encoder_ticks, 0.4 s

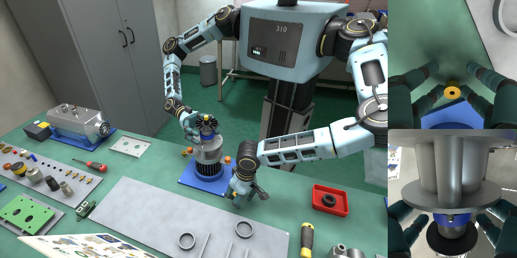R joints 49 54 -88 100 5 39 -44, 418 -26 204, 12 99 0, -99 12 0, 70, tips 19 -44 131, 19 43 131, -19 43 131, -19 -43 131. L joints 69 40 -105 94 -107 60 53, 437 153 22, -1 -8 -100, 99 -10 0, 35, tips 18 26 131, 19 -25 131, -19 -17 131, -19 17 130. Torso joints 785. Base. Camera 825 423 693, -49 -62 -61, -75 66 -8
2603,2665,1041,3184,2108,2492,1543,70,19,-44,131,19,43,131,-19,43,131,-19,-43,131,2836,2501,855,3113,832,2730,2654,35,18,26,131,19,-25,131,-19,-17,131,-19,17,130,785,0,0,2048

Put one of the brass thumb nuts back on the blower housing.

2597,2766,1044,3174,2095,2608,1557,70,19,-43,131,19,43,131,-19,44,130,-19,-43,131,2912,2504,895,3160,899,2823,2569,35,18,26,132,19,-25,131,-19,5,121,-19,-4,121,785,0,0,2048
